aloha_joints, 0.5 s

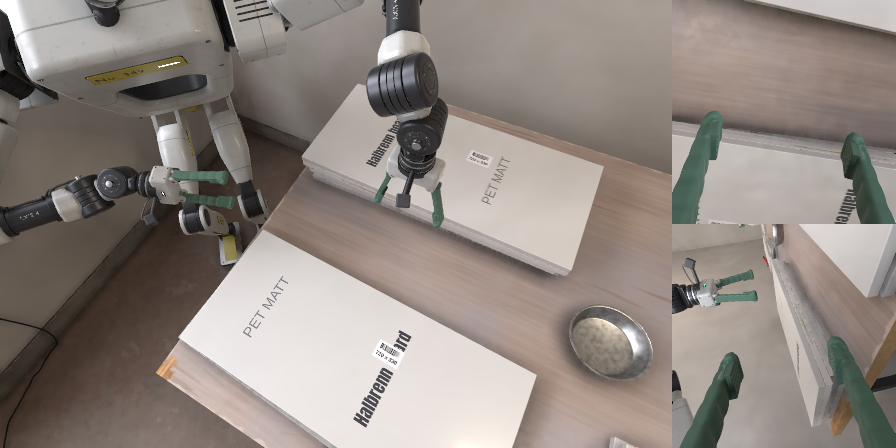R joints 99 33 -109 136 23 -31 -42, 404 104 166, 31 94 -15, -4 -14 -99, 90. L joints -11 134 38 89 -73 29 79, 605 495 198, 0 0 -100, -71 -70 0, 124. Torso joints 301. Camera 1017 261 926, -50 8 -86, 27 96 -6
[-0.191, 2.345, 0.667, 1.545, -1.271, 0.504, 1.372, 1.00, 1.720, 0.569, -1.909, 2.375, 0.399, -0.534, -0.742, 0.73, 0.301]

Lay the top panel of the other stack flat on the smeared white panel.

done
